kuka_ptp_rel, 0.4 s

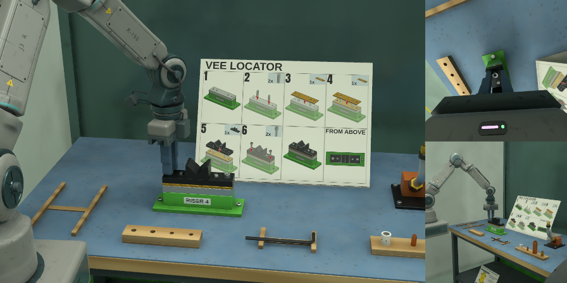R joints 5 37 -30 107 26 43 57, 495 -233 97, 0 0 -100, 96 -28 0, 19. Torso joints 538. Base. Camera -792 -426 716, 92 7 -40, 7 -100 -1

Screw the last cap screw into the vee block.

PTP_REL {A1 9.73, A2 -2.32, A3 12.80, A4 -0.04, A5 -11.13, A6 -2.03, A7 -41.98}
